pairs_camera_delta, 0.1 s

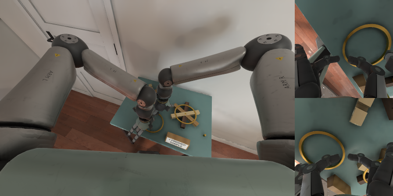R 84 95 659, 1 58 82, 79 -50 35, 18, tips 0 -19 129, 23 102 129, 0 17 130, -23 102 130. L -12 179 600, -1 57 82, 79 -51 35, 18, tips 0 19 129, 23 -101 131, 0 -17 130, -23 -101 131. Base. Camera 637, 0 -57 -82

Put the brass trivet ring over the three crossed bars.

R: position x=+0 y=+6 z=+7 grip=+1 thumb thumb_x=+0 thumb_y=+0 thumb_z=+0 index index_x=+0 index_y=+0 index_z=+0 middle middle_x=+0 middle_y=+1 middle_z=+0 ring ring_x=+0 ring_y=+0 ring_z=+0 | L: position x=+1 y=+7 z=+7 grip=-1 thumb thumb_x=+0 thumb_y=+0 thumb_z=+0 index index_x=+0 index_y=-2 index_z=-2 middle middle_x=+0 middle_y=+0 middle_z=+0 ring ring_x=+0 ring_y=-2 ring_z=-2 | base forward=+0 left=+0 turn_left=+0.0
